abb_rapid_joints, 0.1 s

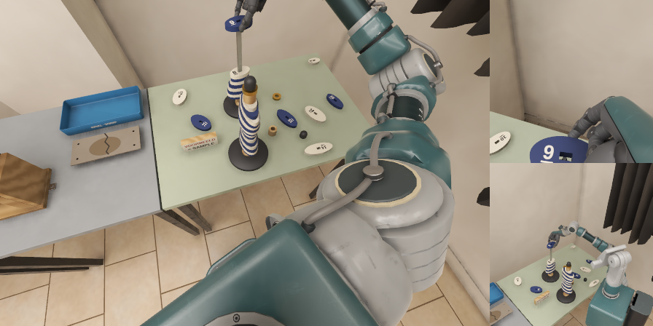R joints 51 66 -28 89 74 -68 41, 615 -373 337, 17 45 -87, 94 -34 0, 29, tips 15 16 124, 15 76 125, 7 45 63, -10 42 56, -22 42 51. Torso joints 713. Base. Head -34 63. Camera 105 -41 653, 37 -25 -89, -57 -82 0
MoveAbsJ [51.2,66.3,-28.3,89.3,74.4,-68.4,41.1], vmax, fine, tool0;
g_MoveTo 29.5;
Set_thumb [15.3,16.0,124.2];
Set_index [15.2,75.9,125.2];
Set_middle [6.7,45.0,63.0];
Set_ring [-10.4,42.1,56.2];
Set_little [-21.8,41.7,51.2];
Set_torso [712.7];
Set_base [0.0,0.0,0.0];
Set_head [-34.5,63.1];

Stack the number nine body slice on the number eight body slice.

MoveAbsJ [50.3,66.4,-28.3,89.7,74.0,-67.3,41.2], vmax, fine, tool0;
g_MoveTo 14.1;
Set_thumb [18.3,38.0,120.2];
Set_index [17.4,55.9,121.1];
Set_middle [6.7,45.1,63.0];
Set_ring [-10.6,42.4,55.9];
Set_little [-21.1,40.8,51.7];
